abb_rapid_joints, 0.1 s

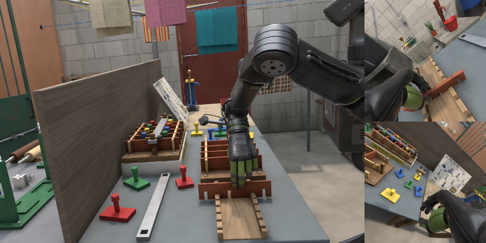R joints 98 109 -62 122 -82 85 -164, 302 -452 214, 0 0 -100, 100 0 0, 15, tips 15 32 124, 24 62 126, 6 62 126, -10 40 66, -22 39 60. L joints 126 28 -138 116 102 -93 170, 385 264 55, -1 8 -100, 18 -98 -8, 5, tips 15 -35 125, 24 -55 126, 6 -56 125, -10 -40 66, -21 -39 59. Torso joints 280. Base. Camera 304 1047 436, 27 -93 -24, -96 -26 -9
T_ROB_R: MoveAbsJ [97.6,108.7,-62.2,122.5,-82.4,85.0,-164.3], vmax, fine, tool0;
T_ROB_R: g_MoveTo 15.1;
T_ROB_R: Set_thumb [15.2,31.8,124.3];
T_ROB_R: Set_index [23.6,62.1,125.6];
T_ROB_R: Set_middle [6.0,61.7,125.6];
T_ROB_R: Set_ring [-10.0,40.5,66.2];
T_ROB_R: Set_little [-21.6,39.4,59.5];
T_ROB_L: MoveAbsJ [125.7,28.0,-138.3,115.6,102.2,-93.5,170.2], vmax, fine, tool0;
T_ROB_L: g_MoveTo 5.1;
T_ROB_L: Set_thumb [14.7,-35.3,124.7];
T_ROB_L: Set_index [23.8,-55.1,125.7];
T_ROB_L: Set_middle [6.4,-55.6,125.2];
T_ROB_L: Set_ring [-9.8,-39.9,66.0];
T_ROB_L: Set_little [-21.1,-39.4,59.5];
Set_torso [280.2];
Set_base [0.0,0.0,0.0];

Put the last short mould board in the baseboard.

T_ROB_R: g_MoveTo 15.2;
T_ROB_R: Set_thumb [15.1,31.7,124.4];
T_ROB_R: Set_index [23.7,62.3,125.7];
T_ROB_R: Set_ring [-10.1,40.8,66.3];
T_ROB_R: Set_little [-21.4,39.4,59.5];
T_ROB_L: g_MoveTo 0.0;
T_ROB_L: Set_thumb [15.9,-49.1,120.1];
T_ROB_L: Set_index [22.8,-50.1,123.7];
T_ROB_L: Set_middle [6.4,-51.6,123.2];
T_ROB_L: Set_ring [-9.8,-39.9,63.3];
T_ROB_L: Set_little [-21.0,-39.4,56.6];
